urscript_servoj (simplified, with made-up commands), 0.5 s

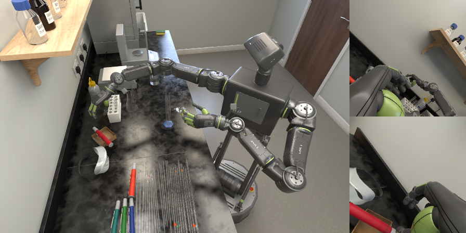R joints 96 87 -94 64 111 -38 -24, 508 -676 171, 34 -2 -94, 93 -15 34, 43, tips 15 18 124, 24 76 126, 6 76 126, -10 40 66, -21 39 59. L joints 73 14 -76 124 11 -38 151, 316 -217 328, -32 -95 -1, -95 32 -7, 46, tips 15 -16 124, 21 -77 125, 4 -77 125, -13 -78 122, -27 -80 109. Torso joints 463. Camera 938 150 989, -57 -42 -71, -59 81 0
right: servoj([1.6746, 1.5104, -1.6448, 1.1115, 1.9312, -0.6593, -0.4113])
right: rq_move(140)
right: set_thumb([0.015, 0.018, 0.124])
right: set_index([0.024, 0.076, 0.126])
right: set_middle([0.006, 0.076, 0.126])
right: set_ring([-0.010, 0.040, 0.066])
right: set_little([-0.021, 0.039, 0.059])
left: servoj([1.2810, 0.2490, -1.3258, 2.1687, 0.1992, -0.6562, 2.6316])
left: rq_move(132)
left: set_thumb([0.015, -0.016, 0.124])
left: set_index([0.021, -0.077, 0.125])
left: set_middle([0.004, -0.077, 0.125])
left: set_ring([-0.013, -0.078, 0.122])
left: set_little([-0.027, -0.080, 0.109])
set_torso([0.463])

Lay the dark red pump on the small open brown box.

halt
